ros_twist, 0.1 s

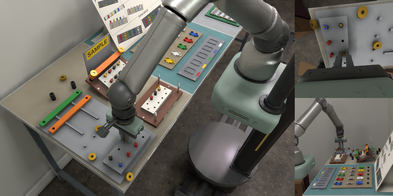R 299 520 39, 0 0 -100, 100 -1 0, 11. Base. Camera 18 841 755, 34 -54 -77, -84 -55 2

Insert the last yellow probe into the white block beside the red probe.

twist: {linear: {x: 0.000, y: 0.000, z: 0.098}, angular: {x: 0.00, y: 0.00, z: 0.00}}
gripper: {position: 0.007}
cmd_vel: {linear: {x: 0.000, y: 0.000}, angular: {z: 0.00}}
